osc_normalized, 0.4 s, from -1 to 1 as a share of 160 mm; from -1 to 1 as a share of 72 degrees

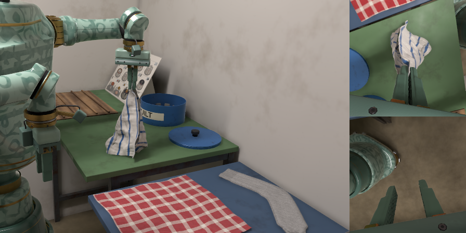R 301 -241 137, 0 0 -100, 71 -71 0, 36. L 383 196 252, 0 0 -100, -99 -15 0, 2. Base. Camera 693 -908 537, -13 94 -32, 98 16 7

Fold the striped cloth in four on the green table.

[0.000, 0.000, 0.000, 0.000, 0.000, 0.000, 0.34, 0.000, 0.000, 0.000, 0.000, 0.000, 0.000, 0.99, -0.030, 0.000, 0.126]
